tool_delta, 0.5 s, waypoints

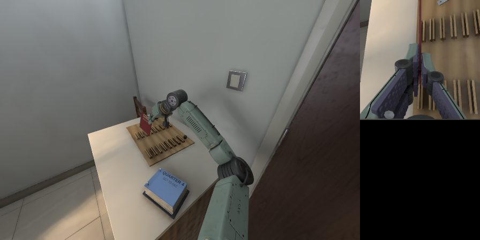R -162 341 588, -62 67 42, 75 33 58, 2. Base. Camera 552, 0 50 86, 100 0 0

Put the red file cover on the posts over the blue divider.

R345490388550484543498 B500500500
